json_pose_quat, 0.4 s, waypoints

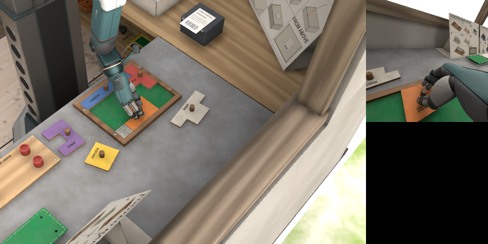R 500 -35 38, 33 36 -87, 74 -67 0, 27, tips 15 26 125, 24 67 125, 7 67 125. Base. Camera 1254 -688 1311, -39 45 -80, 69 72 7
{"arm": {"position": [0.500, -0.035, 0.038], "rotation": [0.103, -0.884, -0.395, -0.230], "gripper": 0.027, "thumb": [0.015, 0.026, 0.125], "index": [0.024, 0.067, 0.125], "middle": [0.007, 0.067, 0.125]}, "base": [0.000, 0.000, 0.000]}

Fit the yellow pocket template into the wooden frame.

{"arm": {"position": [0.510, -0.072, 0.080], "rotation": [0.088, -0.893, -0.399, -0.190], "thumb": [0.015, 0.025, 0.125], "index": [0.024, 0.068, 0.125], "middle": [0.007, 0.068, 0.125]}}
